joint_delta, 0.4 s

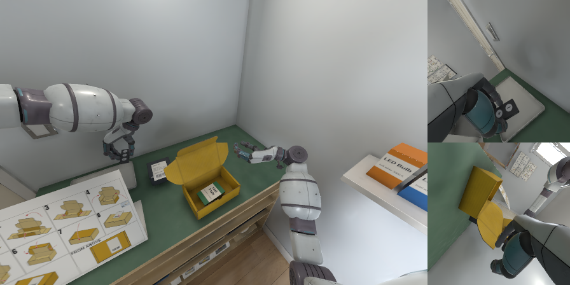R joints 26 13 20 101 99 -86 -151, 680 -249 1062, 86 51 1, -51 86 7, 32, tips 21 31 153, 30 84 154, 6 84 154. L joints 118 35 -124 87 83 -102 150, 734 329 1053, -2 9 -100, 20 -98 -9, 33, tips 21 -27 153, 30 -80 155, 6 -81 155. Torso joints 539. Base. Camera 151 -15 1529, 77 -14 -62, -18 -98 0

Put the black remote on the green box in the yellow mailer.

R500500500500500500500499t500500500i500500500 L540422508564534426518485t501485497i500508498m500504499 B500500500
